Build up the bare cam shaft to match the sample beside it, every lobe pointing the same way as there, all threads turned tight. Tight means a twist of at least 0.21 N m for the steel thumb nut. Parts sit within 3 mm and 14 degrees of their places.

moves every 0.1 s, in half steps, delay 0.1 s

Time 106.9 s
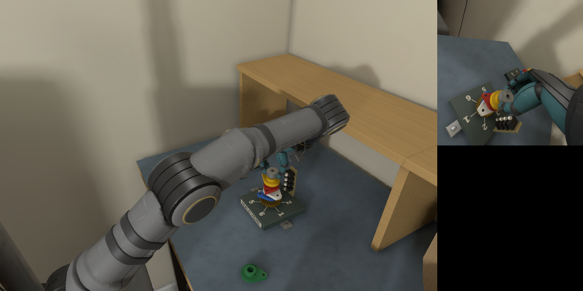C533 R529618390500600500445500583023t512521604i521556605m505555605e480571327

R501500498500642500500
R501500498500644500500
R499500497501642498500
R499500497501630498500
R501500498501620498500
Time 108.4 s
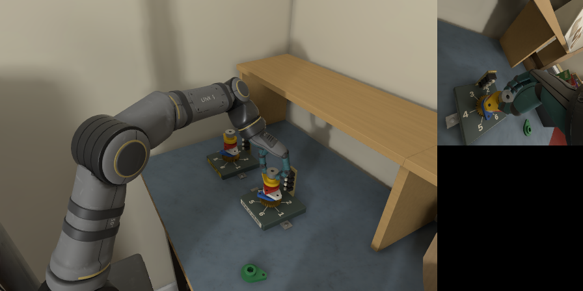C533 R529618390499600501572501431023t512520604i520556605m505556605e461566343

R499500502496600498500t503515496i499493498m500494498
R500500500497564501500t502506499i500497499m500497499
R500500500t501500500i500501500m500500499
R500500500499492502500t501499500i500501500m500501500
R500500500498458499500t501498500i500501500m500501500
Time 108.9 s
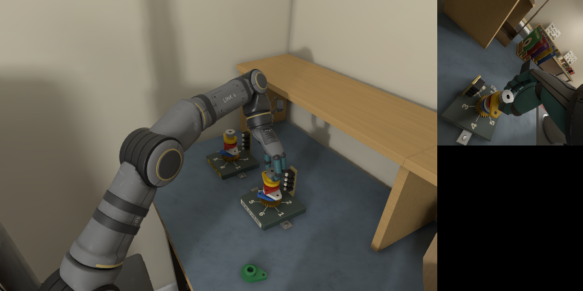C533 R529618390500600500534500406026t511519605i520558605m505558605e468577352

R500500500500418500500t501498500i500502500m500502500
R500500500500388500500t500495500i500505500m500505500
R501498498500366500500t500496500i500505500m500506500
R499498497500358500500
R499500497500356500500t501500500m500501500
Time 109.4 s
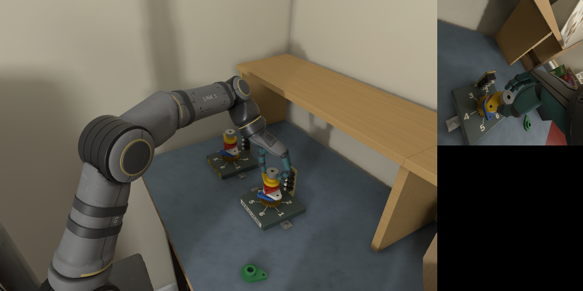C533 R529618390500600500591500459036t512515605i520563605m505564606e457561336

R498500499500358500500
R500500500500368500500
R503498499503380499500
R503498499503390499500
R505498498503392499500
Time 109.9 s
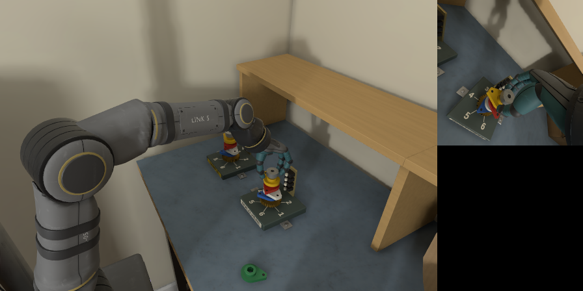C533 R528618390500600499581500559036t513515605i520563605m505563606e451556322

R504500500502392501500
R504500500501384503500
R504500502501372503500
R504498502504362502500
R504498502504356502500
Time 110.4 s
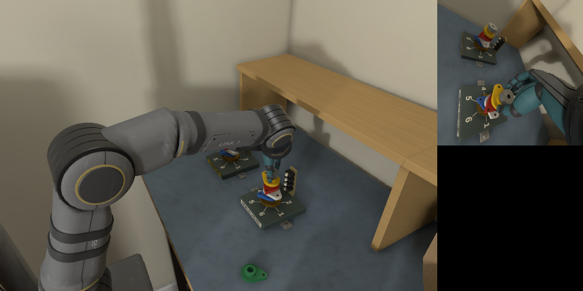C533 R528618390501600499503501600036t513515605i520563605m505563606e463559322

R502500501503356503500
R501500498501356503500
R501502498501370503500
R502502496500392500500
R501502498500428500500t500505500i500495500m500494500
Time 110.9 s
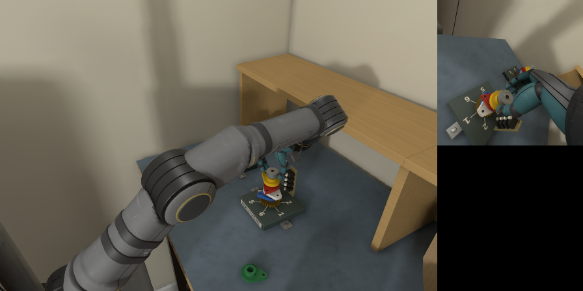C533 R529618390500600500423500564036t513515605i520563605m505563606e486579332

R501502498499462502500
R499500497499486502500t500505500i500494500m500494500
Rt500505500i500494500m500494500
Rt500502500i500499500m500499500
Rt500506498i499497499m500497498
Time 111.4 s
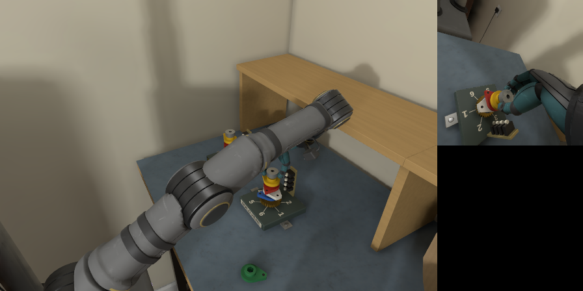C533 R529619390500600500414500550024t512521604i520557605m505557605e489585337

Rt501512497i499495498m500494497
Rt502517496i499492498m500492497
R500498500500514500500t502516496
R500498500500536500500i499492498m500491497
R500498500500568500500
R500498500500602500500t502516495
R500498500500628500500
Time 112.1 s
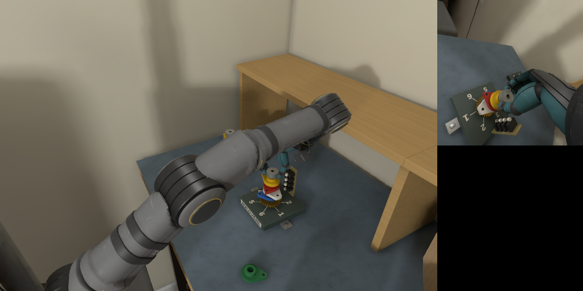C533 R529619390500600500435500576023t513521604i521556605m506556605e483574329

R501498498500640500500
R499500497501644498500
R499500497501644498500
R499500497501638498500
R501500498500626500500
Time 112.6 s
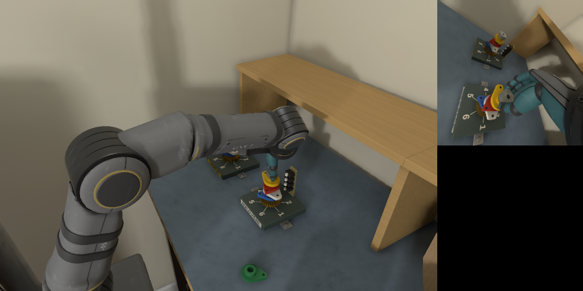C533 R529619390500600500535500594022t512521604i521556605m506556605e459558322

R500500500500616500500
R500500500500608500500
R500500500498606499500
R500500500498610499500
R502500501498622499500
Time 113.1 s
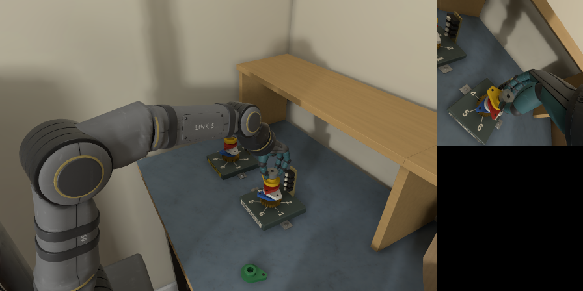C533 R528619390498600501593501537022t512522604i521557605m506557605e451556323

R502500501496632498500
R502500501496640498500
R502498501496644498500
R502498501496646498500
R502500501496638498500
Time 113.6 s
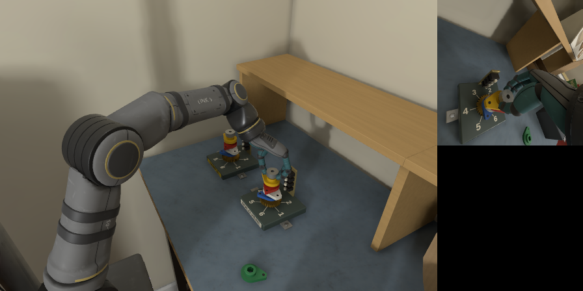C533 R529619390499600501573501432023t512521604i521556605m506556605e460564340

R500500500496616498500t504516496
R500500500496586498500t503511498i499495499m500494498
R500498500497550501500t501502500i500499500m500499500
R500500500497514501500t500499500i500501500m500501500
R500500500499476502500t500499500i500501500m500501500
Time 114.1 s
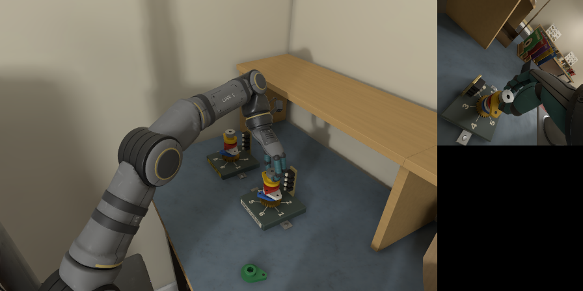C533 R529619390500600500533500406025t511520604i521557605m506558606e468577353

R501500498500442500500t500498500i500502500m500501500
R501498498500406500500t500498500i500503500m500502500
R501498498500378500500t501495500i500505500m500506500
R499498497500362500500t501496500i499504500
R498500499500358500500t501498500m500503500
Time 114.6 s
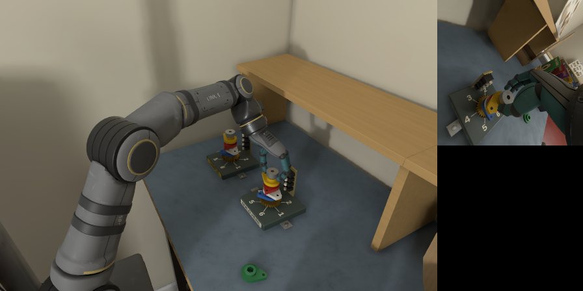C533 R529618390500600500590500457036t512515604i521563605m506564606e458563339

R498502499500358500500
R500500500500362500500
R501500498500372500500
R503498497503384499500
R504500500503390499500
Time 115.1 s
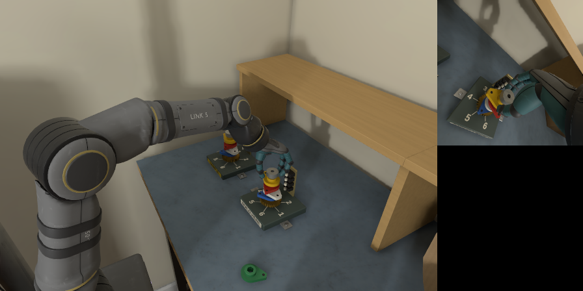C533 R528619390500600499590501544036t513515604i520563605m506564606e451556323

R504498500502392501500
R504498500502390501500
R504500502501380503500
R504498502504368502500
R504500502504360502500e613548510
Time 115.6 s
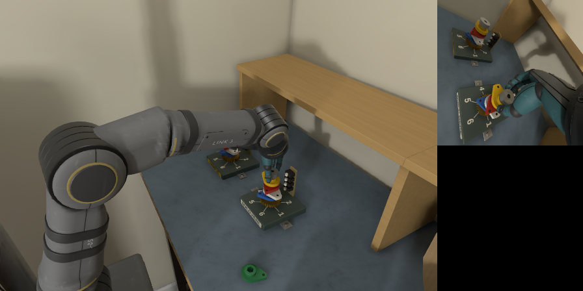C533 R528619390500600498526502596036t513515604i520563605m506564606e460558322

R502498501504356502500
R503500499501356503500
R503500499501358503500
R502502496499378502500
R502502496499404502500t500503500i500497500m500497500
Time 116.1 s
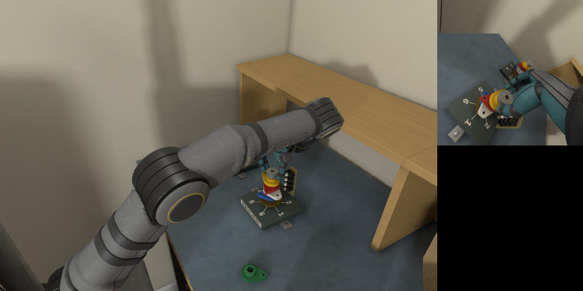C533 R529618391500600500429500571036t513515604i520563605m506564606e485576330

R500502496499442502500t500506500i500495500m500494500
Ri500495500m500494500
Rt500505500i500494500m500494500
Rt500499500i500494500m500494499
Rt500502500i500498500m500498499
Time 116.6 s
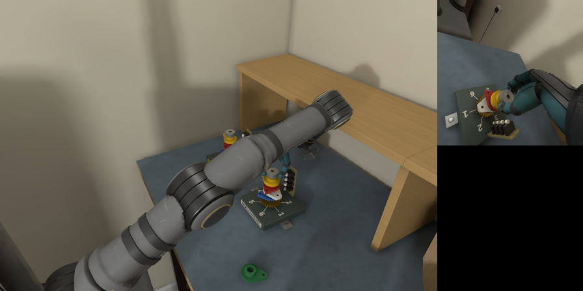C533 R528619390500600500414500551025t513519605i520557606m506557606e490585336

Rt501509498i499497499m500496498
Rt501516496i499495498m499494497
R501498498500502500500t502517495i499493497m499492497
R500498500500520500500t501517495i499491497m500491497
R500498500501546498500
R500498500501584498500
R500498500500614500500i498492498
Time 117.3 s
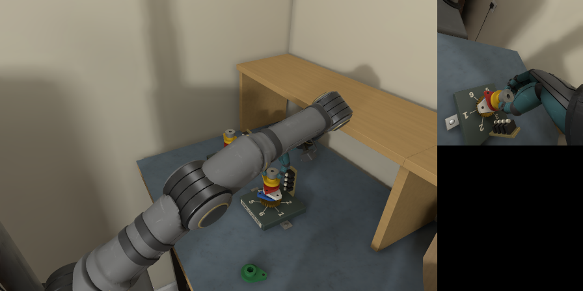C533 R529619390500600500423500564023t513521604i521556605m506556605e486577330

R500498500500634500500
R500498500500642500500
R501500498500644500500
R501500498500642500500
R501500498501632498500
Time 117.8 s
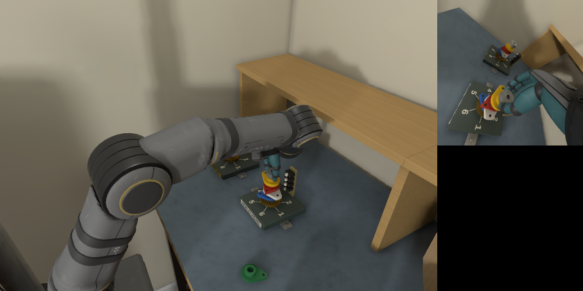C533 R529619390499600499512501599023t512521604i520556605m506556605e462559321

R501498498501622498500
R501498498501614498500t504516496
R500500500500608500500
R500500500498606499500
R500500500498614499500
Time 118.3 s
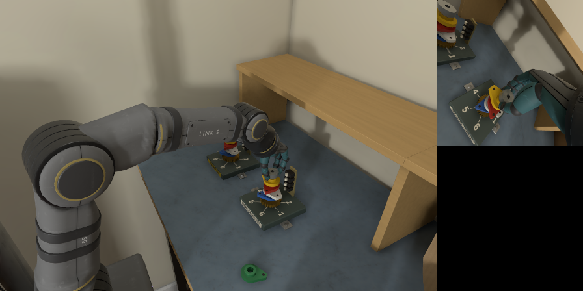C533 R528619390499600500585501553023t512522604i520557605m506557605e451556322

R502500501498626499500
R502498501497638497500
R502498501497642497500
R502500501496644498500
R503500499496644498500
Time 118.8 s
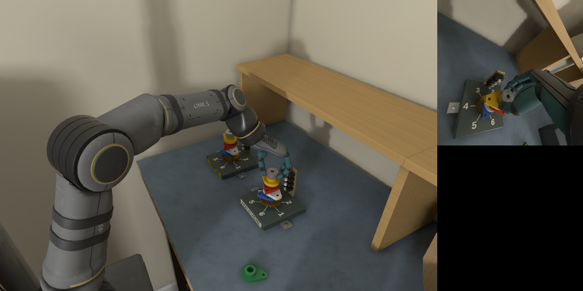C533 R529619390500600501587501451023t513521604i520556605m506557605e459562337

R500500500496630500500
R500500500496606500500m499492497
R500500500497570501500t501508498i500496499m500496499
R500500500498538499500t501500500i500501500m501500500
R500498500500500500500t500499500m501501500
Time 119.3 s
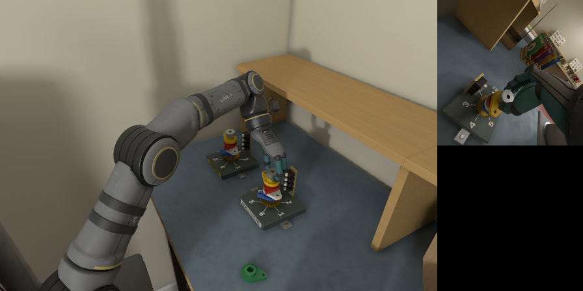C533 R529619390500600501535500407023t512521604i520557605m505557606e469577352

R500500500500466500500t501498500i500502500m500501500
R501500498499426502500t501498500i500502500m500502500
R501500498500392500500t501497500i500503500m500503500
R501498498500370500500t500496500i500504500m500505499
R499498497500360500500
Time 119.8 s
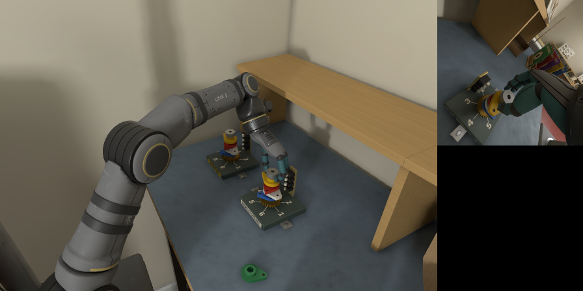C533 R529619390500600500571501430031t513517604i520560605m506561606e461565341

R499500497500358500500i500502500m499502500
R498500499500356500500
R500500500501364498500i500501500
R501498498503378499500
R503498499503388499500
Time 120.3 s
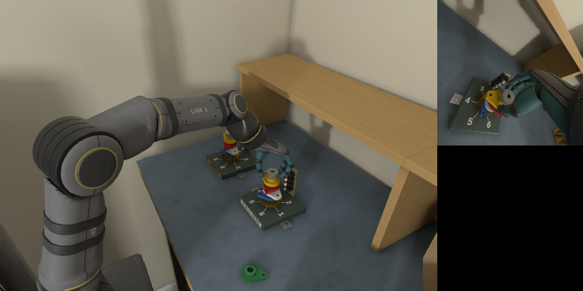C533 R528619390500600499596501527036t512515604i520563605m505564606e451556324

R505498498502394501500
R504500500502394501500
R504500500502390501500
R504500502502378501500
R504498502502366501500
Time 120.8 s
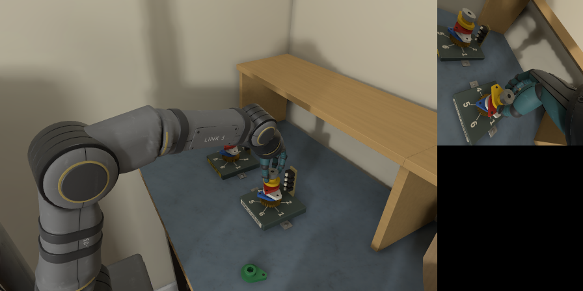C533 R528619390500600499548501588036t512515604i520563605m505564606e458557321

R504498502502358501500
R502498501503356503500
R503500499501356503500
R502500496501364503500
R502502496500386500500
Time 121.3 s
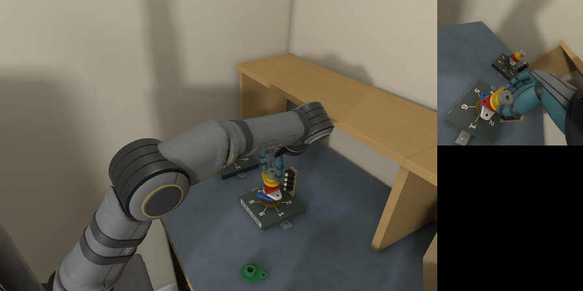C533 R529618391500600500447500585036t512515604i520563605m505564606e482573328

R501502498500416500500t500504500i500496500m500495500
R501502498500452500500t500505500i500495500m500494500
Rt500505500i500495500m500494500
Rt500504500i500495500m500494500
Rt500504500i500495500m500499500
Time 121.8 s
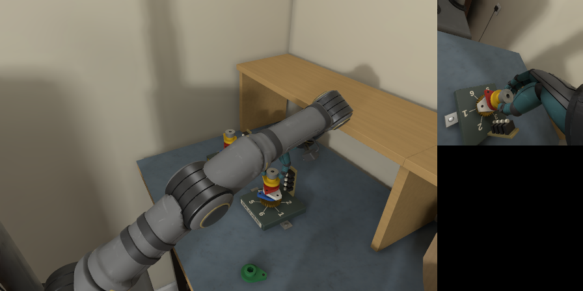C533 R529619390500600501414500551027t513519605i520559605m505558606e489585336

Rt500501500i500499500m500498499
Rt501508498i499497499m500495498
Rt501512497i499495498m500493497
R501500498500506500500
R500498500500528500500i499494499m500493498
R498498499500556500500t501511497
R498498499500594500500
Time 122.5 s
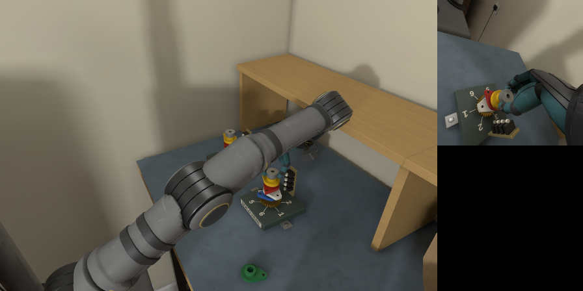C533 R529619390500600500419500558023t513521604i520557605m505556605e487580332

R498498499500620500500
R501498498500638500500
R501500498500642500500t501514497
R501500498500644500500t502516496i499494498m500493497
R501500498500640500500t502517496i499493498m500492497
